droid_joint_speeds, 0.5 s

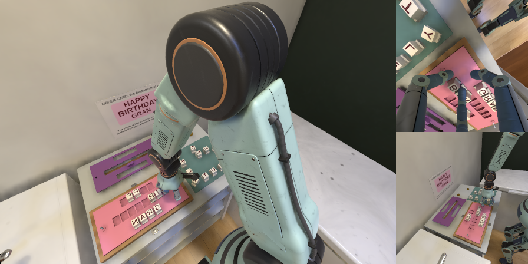R joints -14 18 134 -3 21 -97, 323 87 904, 0 1 -100, -40 92 1, 38, tips 0 -27 147, 23 14 147, -23 13 147. Torso joints 292. Base. Camera 37 165 1544, 56 -39 -73, -57 -82 0

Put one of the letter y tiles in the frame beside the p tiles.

[0.55, 0.06, 0.00, 0.17, -0.07, -1.66, 0.73, 0.000, 0.000, 0.000, 0.000, 0.000, 0.000, 0.000, 0.000, 0.000, 0.000, 0.000, 0.000, 0.000]
